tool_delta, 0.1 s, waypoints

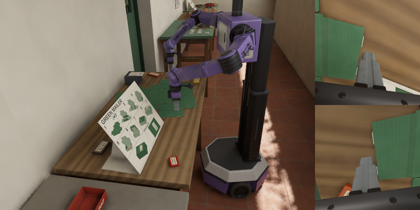R 50 713 1863, -1 100 0, 0 0 -100, 0. L 53 713 1242, 0 100 0, 0 0 -100, 0. Base. Camera 781, -4 48 88, 100 8 0

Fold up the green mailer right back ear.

R501499501500501501500 L498501501500500501500
